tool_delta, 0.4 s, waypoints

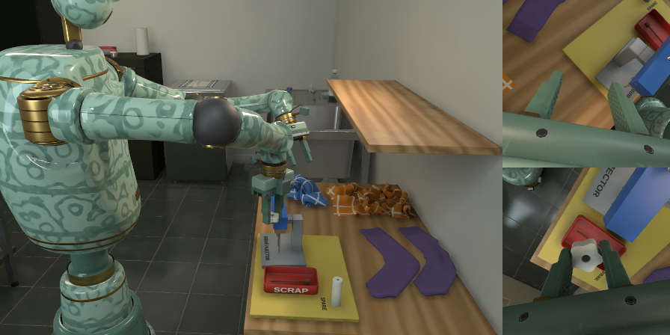R 55 507 986, -1 100 0, 72 1 70, 33. L 158 453 1268, 33 79 -51, -84 0 -54, 56. Base. Camera 696, 0 35 94, 100 0 0

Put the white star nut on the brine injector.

R545569455500500469467 L496489495503500497500 B500500500
